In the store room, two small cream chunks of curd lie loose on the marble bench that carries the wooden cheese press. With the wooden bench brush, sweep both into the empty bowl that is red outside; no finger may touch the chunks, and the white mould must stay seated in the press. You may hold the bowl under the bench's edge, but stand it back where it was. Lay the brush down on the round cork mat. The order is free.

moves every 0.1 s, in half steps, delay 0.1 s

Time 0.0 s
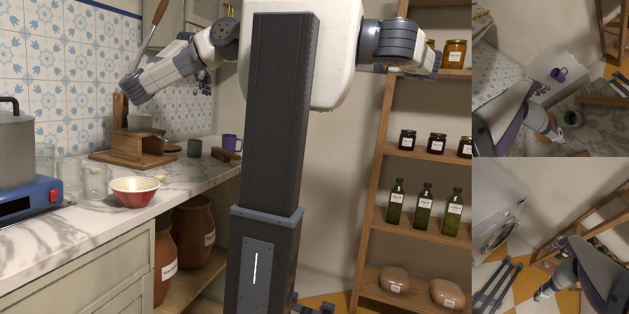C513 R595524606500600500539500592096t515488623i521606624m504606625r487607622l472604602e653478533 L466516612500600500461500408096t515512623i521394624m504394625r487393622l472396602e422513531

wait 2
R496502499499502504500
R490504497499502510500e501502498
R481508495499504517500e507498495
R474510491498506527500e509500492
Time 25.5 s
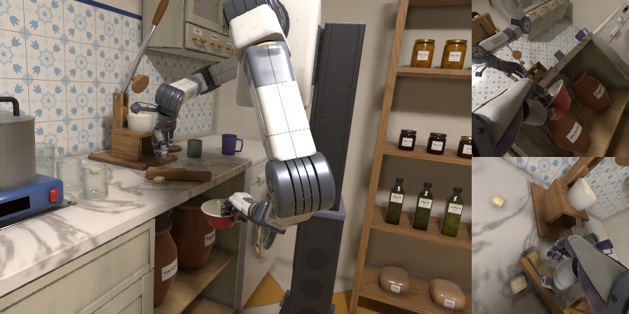C513 R447567526512599501460504591044t515517625i521576626m504577625r487576621l472579609e471501580 L508605492458576550534564431000t516461624i522446626m504449625r488447621l473449608e531542380

R569504493504532483500e482484485
R567510491503532484500e483486483 Lt497466481l501500500
R566518493502528486500e484484484
R562522495502524488500e485482487
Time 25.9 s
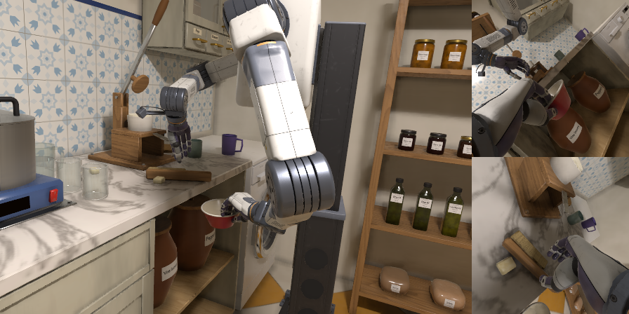C513 R461569525523597499482505598044t515517625i521576626m504577625r487577621l472579609e467498577 L508605492458576550534564431000t516461624i522446626m504449625r488447621l473449608e531542380

R547520497502516491500e486484488
R531514500e489486491
R516508500500502497500e495492496
hold
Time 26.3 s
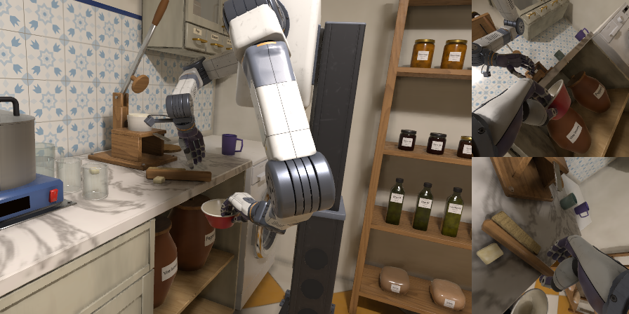C513 R471573524527596497492505600044t515517625i521576626m504577625r487577621l472579609e465496575 L508605492458576550534564431000t516461624i522446626m504449625r488447621l473449608e531542380

hold
hold
R500506500
R500512500
R501522498
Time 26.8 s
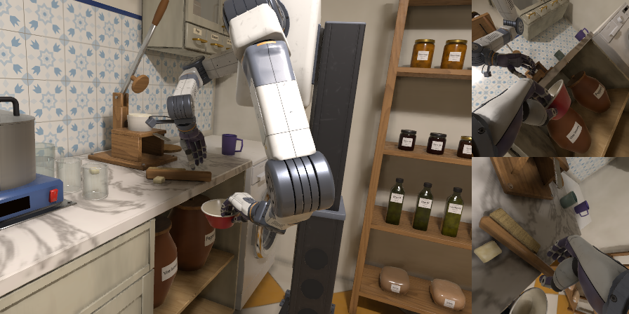C513 R471573524528596497492505600044t515517625i521576626m504577625r487577621l472579609e465496575 L508605492458576550534564431000t516461624i522446626m504449625r488447621l473449608e531542380

R501528498
R502532501
R500530500
R500522500
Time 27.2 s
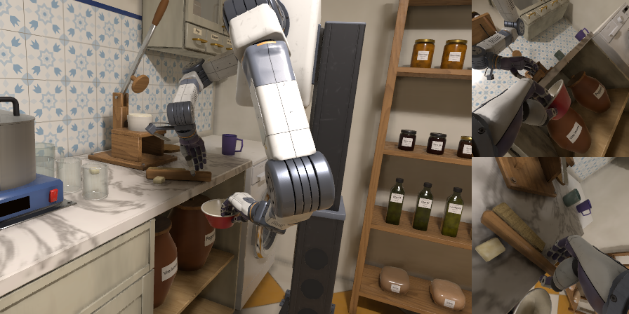C513 R471579524528596497492505600044t515517625i521576626m504577625r487577621l472579609e466500574 L508605492458576550534564431000t516461624i522446626m504449625r488447621l473449608e531542380

R500514500 Lt496466481l502501500
hold
R500502500
Rt500506500i500494500m500495500r500495500l500494500
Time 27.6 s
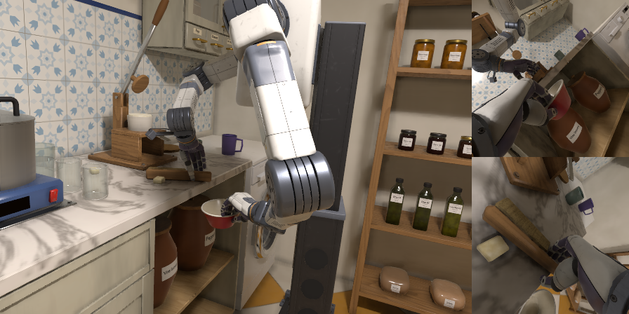C513 R471582524528596497492505600044t515517625i521576626m504577625r487577621l472579609e466501573 L508605492458576550534564431000t516461624i522446626m504449625r488447621l474449609e531542380

hold
Rt500506500i500494500m500495500l500494500
Rt500505500i500494500m500495500r500496500l500494500
Rt500504500i500494500m500495500r500496500l500495500
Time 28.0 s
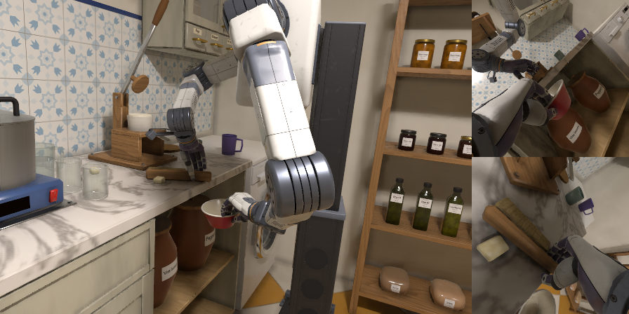C513 R471582524528596497492505600030t515524625i521569626m504571625r487571621l472571609e466501573 L508605492458576550534564431000t516461624i522446626m504449625r488447621l474449609e531542380

Rt500505500i500494500m500494500r500496500l500495500
Rt500505500i500493500m500494500r500496500l500495500
Rt500505500i500493500m500494500r500496500l500495500
Rt500505500i500493500m500494500r500496500l501495500
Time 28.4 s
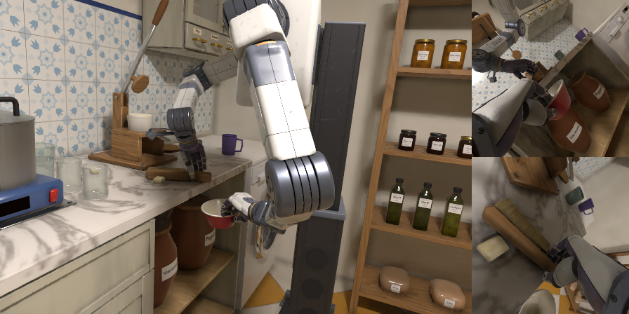C513 R471582524528596497492505600019t515529625i521562626m504564626r487566621l472566609e466501573 L508605492458576550534564431000t516461624i522446626m504449625r488447621l474449609e531542380

Rt499500500i500498500m500494500r500496500l501495500
Ri500499499m500494500r500496500l500495500
Rt500509498i500492498m500498499r500490500l500492500
Rt502526491i499485495m501496497r500490500
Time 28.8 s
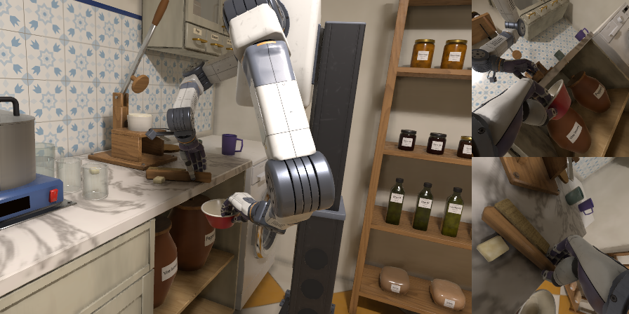C513 R471582524528596497492505600016t515528625i521560626m504558626r487561621l472559609e466501573 L508605492458576550534564431000t516461624i522446626m504449625r488447621l474449609e531542380

Rt505539482i499479491m501492495
Rt505542478i498477489m501491495r501494498 Lt495467482l501501499
Rt505541479i497476489m500490495r502492497
Rm500491496
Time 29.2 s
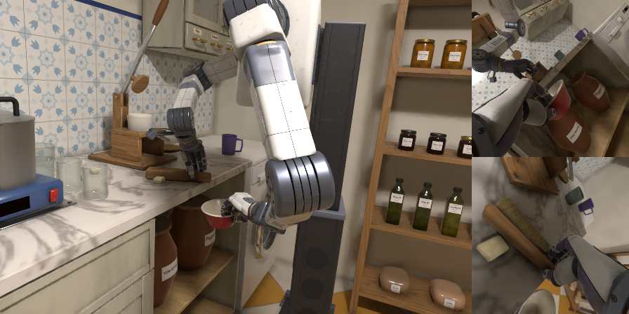C513 R471582524528596497492505600011t517531624i525558626m504558625r487557623l473554609e466501573 L508605492458576550534564431000t516461624i522446625m504449625r488447621l474449609e531542380

hold
hold
R500494503
R500486506
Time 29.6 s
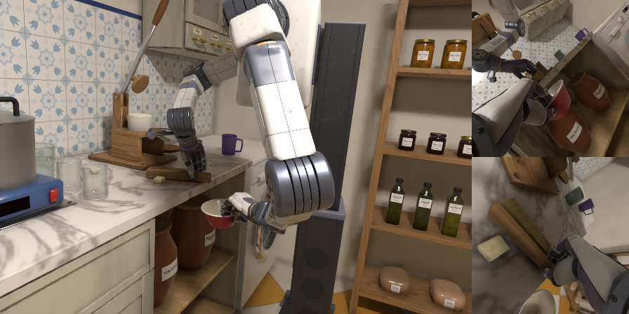C513 R471582524528596497492505600011t517532624i521559626m503558625r488556623l473554609e466501573 L508605492458576550534564431000t516461624i522446625m504449625r488447621l474449608e531542380

R500478513496500499500t503539481i498474488r501492496
R503474518490500499500
R505478525480500499500
R506486531473498498500t501539480r500495498e542468572
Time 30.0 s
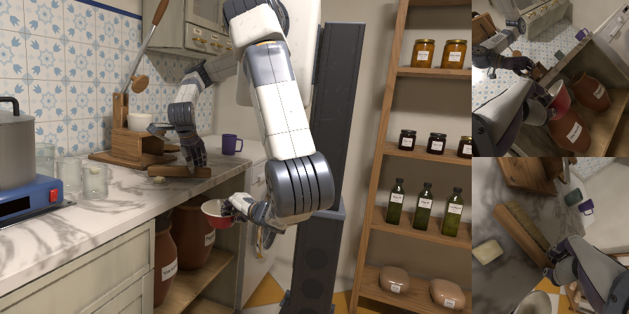C513 R471577527528595490492513599011t518532624i523560627m504557625r488555622l473554609e470496581 L508605492458576550534564431000t516461624i522446625m504449625r488447621l474449608e531542380

R507492535467498499500e557468579
R510496535463498500500e573472585
R510496535463500500500
R510498535463498500500t500539480i497473487r501494497
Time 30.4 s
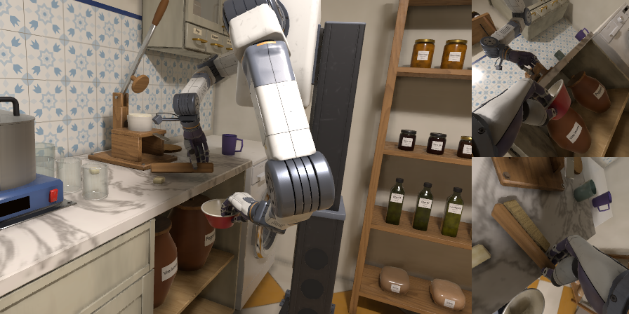C513 R473576533529591470491534594011t518532624i523560627m504558625r487555622l473554609e484491598 L508605492458576550534564431000t516461624i522446625m504449625r488447621l474449608e531542380

R507498535462498499500
R509498533462498499500
R510498535462500499500
R510500535462498499500
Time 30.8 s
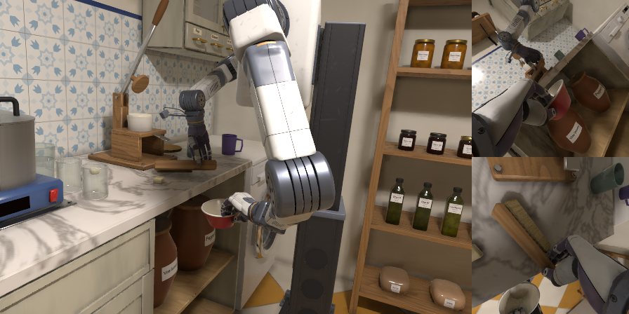C513 R475575540530577444490561578011t517532624i520559626m503558625r487555622l473554609e503487610 L508605492458576550534564431000t516461624i522446625m504449625r488447621l474449608e531542380

R510500535462498499500
R510500535464498499500
R509500533464500499500
R509500533463500498500
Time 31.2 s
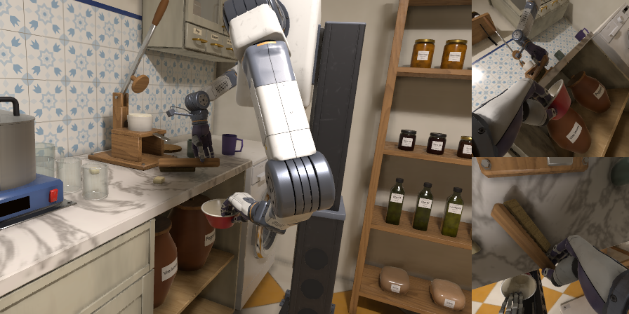C513 R477574546532562428489578562011t516532624i520559626m503558625r487556622l473554609e519485616 L508605492458576550534564431000t516461624i522446625m504449625r488447621l474449608e531542380

R509502533462498499500
R509502533462498499500t501538481r502493497
R510502535464498499500
R510502535469498500500
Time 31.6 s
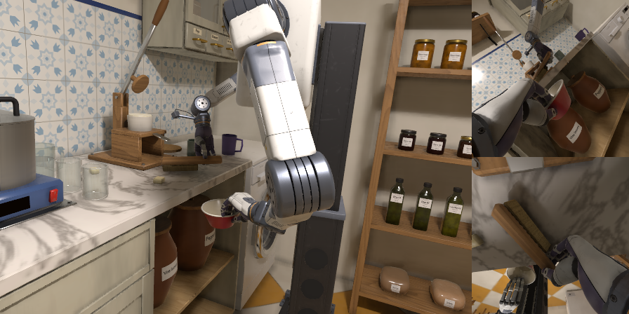C513 R479574552533539414490592538011t517532624i520559626m503558625r488555622l473554609e528485617 L508605492458576550534564431000t516461624i522446625m504449625r488447621l474449608e531542380

R509504533474498499500
R508510528482500500500
R506516518
R502518507e493502499
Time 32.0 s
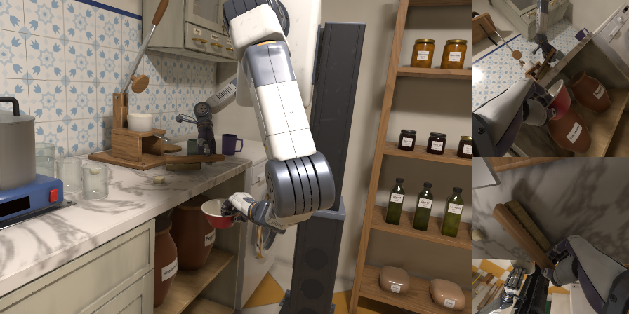C513 R481575558533524409490597522011t516532624i520559626m503558625r488555622l473554609e529487617 L508605492458576550534564431000t516461624i522446625m504449625r488447621l474449608e531542380

R502516501t500538481e488504498
R500512500e493502499 Lt495467482i497523488l500501499
hold
hold
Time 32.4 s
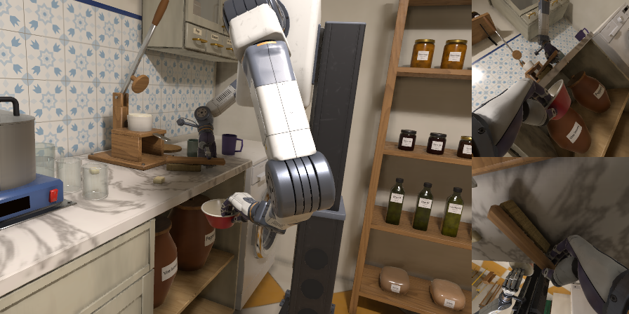C513 R481578559533524409490597522011t515532624i520559626m503558625r488557622l473554609e528487616 L508605492458576550534564431000t515461624i522446625m504449625r488447621l474449608e531542380

hold
Rt500530488i500480492m501494497r500494497
Rt500511497i500493498m500498499r500498499
Rt500499500i499501500m500501500r500501500l500501500
Rt499497500i498503500m500503500r501503500l500504500
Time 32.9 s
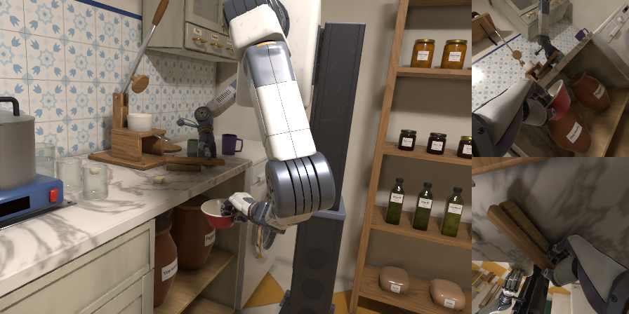C513 R481578559533524409490597522013t516531625i522559627m504559625r488557622l473554609e528487616 L508605492458576550534564431000t515461624i521446625m504449625r488447621l473449608e531542380

R500500500t500496500i499505500m500505500r500505500l500506500
Rt500489500i500515499m500511500r500515500l500517500
Rt500492500i500511499m500514500r500513500
Rt500496500i501506499m501517500r500508499l500512500
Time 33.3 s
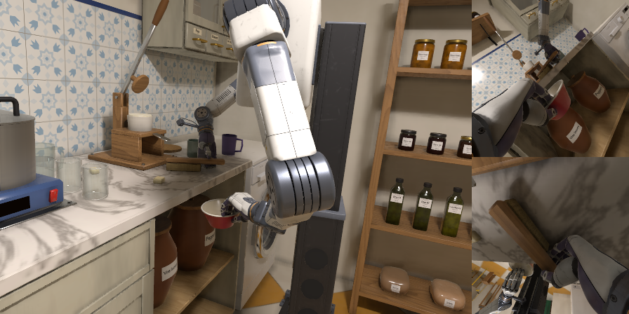C513 R481577558533524409490597522027t515523625i520570626m503562624r488568622l472566609e528487616 L508605492458576550534564431000t515461624i521446625m504449625r488447621l473449608e531542380

Rm501517501
Ri500499500m501517501
Rt500501500i500499500m501517501
Rm501518501
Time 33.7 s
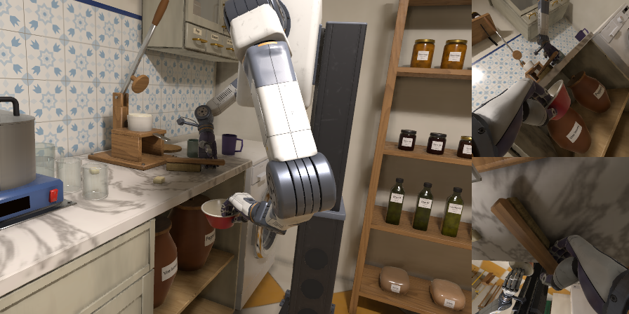C513 R481576558533525409490597523033t515522625i521572626m504567624r488572621l472573609e528486617 L508605492458576550534564431000t515461624i521446625m504449625r488447621l473449608e531542380

hold
R495512509496498502500m501518501
R495512509m501518500
Rm502519500
Rt500496500i500504500m502523499r499504500l500504500
R494512510500500500500m502525499
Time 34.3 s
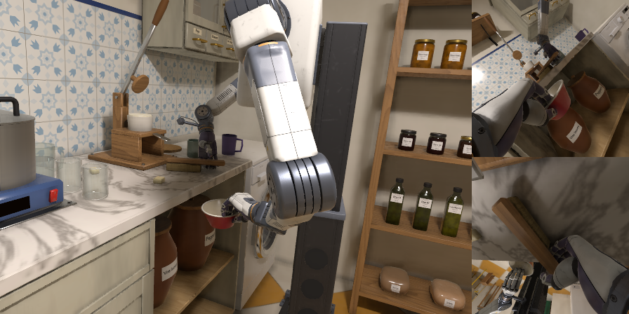C513 R481576557533526409490597524033t515522625i521572626m504570625r488572621l472574609e528486617 L508605492458575550534564431000t515461624i521446625m504449625r488447621l473449608e531542380

R493512515504500498500m502525499
R492512519509500495500m502525499
R492514522514500493500m501523498l500501500
R492514528515502494500m500521498
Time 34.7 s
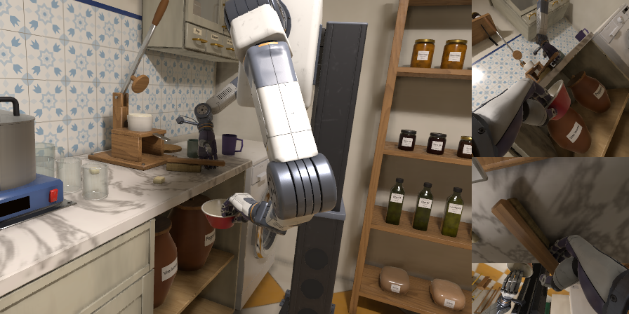C513 R480576558533533412493594532043t515519625i521575626m505578625r487576621l472577609e528485617 L508605492458575550534564431000t515461624i521446625m504449625r488447621l473449608e531542380

R494512535517504496500
R498510543511506499500
R500508550509508502500m499518500
R502502551509512505500m499517501
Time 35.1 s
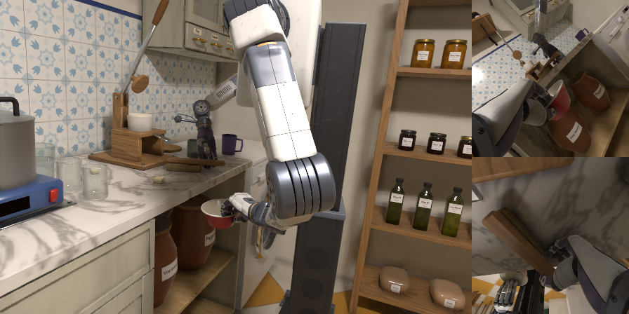C513 R479577564531540414495591541044t515518625i521576626m505579623r487576621l472578609e530484617 L508605492458576550534564431000t515461624i521446625m504449625r488447621l473449608e531542380

R500492547509514508500
R502472538515516510500m498514502
R501450527519516511500m499508501
R501434511525516513500m499492501
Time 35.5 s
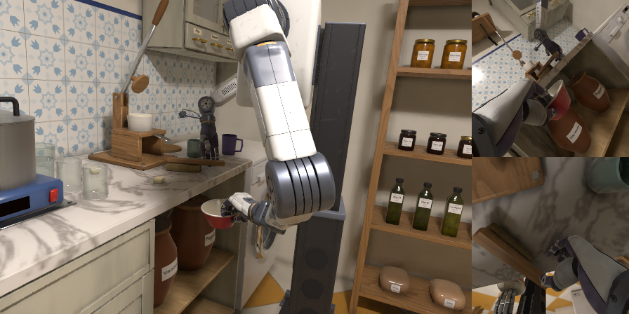C513 R479573573519551416495586551051t515518625i521576626m504594625r487576621l472578609e540479618 L508605492458576550534564431000t515461624i521446625m504449625r488447621l473449608e531542380

R500434500528514513500t500491500i500509500m500493500r500509500l501507500
R495452491531510510500m501493500 Lt495468483r501506497
R487476484535506508500
R481496479537502505500l500503500
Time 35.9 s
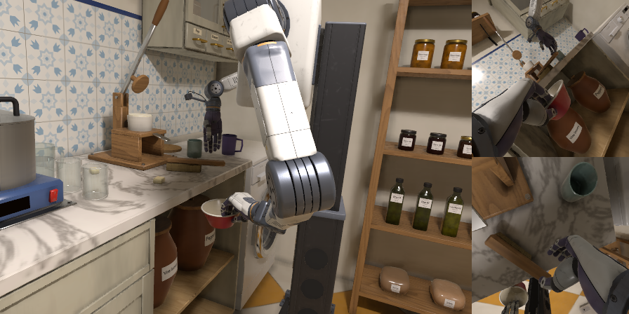C513 R478562573507569428493573568058t515511625i521583626m504586626r487584621l473584609e547476617 L508605492458576550534564431000t515461624i521446625m504449625r488447621l473449608e531542380

R478506474537500505500 Lr500505497
R478510471539500504500e424512504 Ll500500501
R480512470539500504500
R479512472539500504500
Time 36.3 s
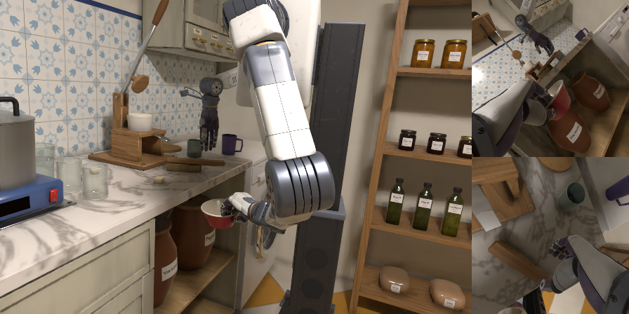C513 R474564568504586450491550586060t515509625i521584626m504585626r487585621l473587609e533479618 L508605492458576550534564431000t515461624i521446625m504449625r487447621l473449608e531542380

R479514472539500504500
R478512471539500504500 Ll500502499
R479512472539500504500
R479514472537500502500e390532460
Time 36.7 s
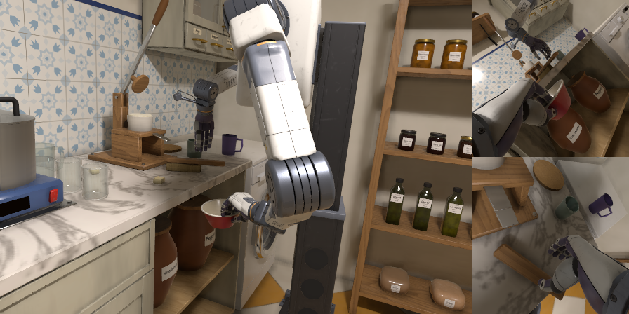C513 R469567563501597476490524596060t515509625i521584626m504585626r487585621l473587609e511486613 L508605492458576550534564431000t515461624i521446625m504449625r487447621l473450608e531542380

R478514471533498501500
R479512475524498502500
R487510481514500502500
R495506491507500501500
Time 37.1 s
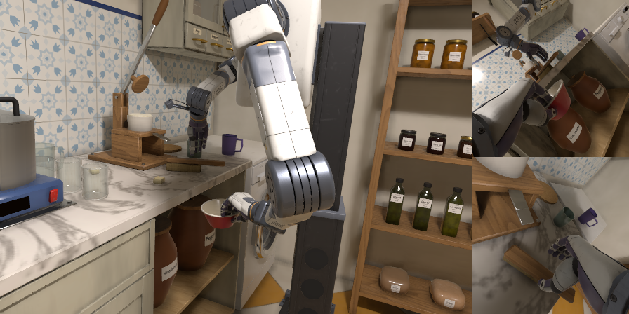C513 R464570558500600497489503599060t515509625i521584626m504585626r487585621l473587609e495491605 L507605492458576550534564431000t515461624i521446625m504449625r487447621l473450608e531542380

hold
hold
hold
R500508497
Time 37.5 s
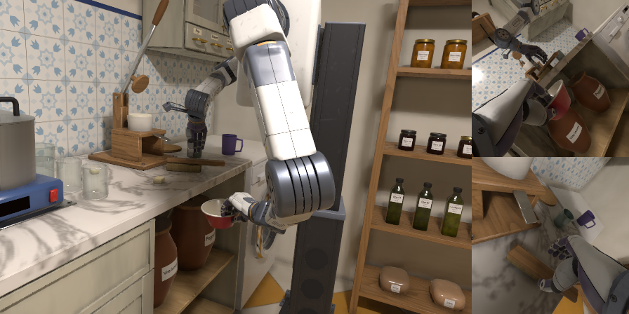C513 R464570558500600498489501599060t515509625i521584626m504585626r487585621l473587609e494492604 L508605492458576550534564431000t515461624i521446625m504449625r487447621l473450608e531542380

R502516494500498500500
R505526491503496500500
R505532491
R502530494
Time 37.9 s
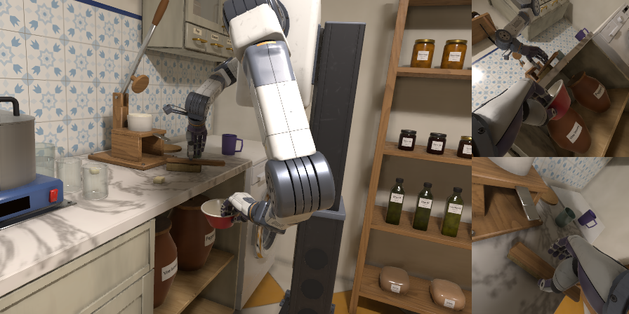C513 R465575557500600500487500599060t515509625i521584626m504585626r487585621l473587609e492495603 L508605492458576550534564431000t515461624i521446625m504449625r487447621l473450608e531542380

R500522497
R501512498
R500504500
hold
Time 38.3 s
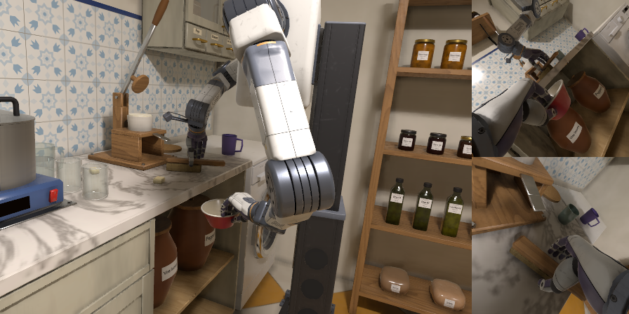C513 R465578556500600500487500599060t515509625i521584626m504585626r487585621l473587609e492497602 L508605492458576550534564431000t515461624i521446625m504449625r487447621l473450608e531542380

Rt500505500i500495500m500495500r500495500l500496500
hold
Rt500505500i500495500m500495500r500495500l500496500
Rt500504500i500495500m500494500r500495500l500496500
Rt500504500i500495500m500494500r500495500l500496500
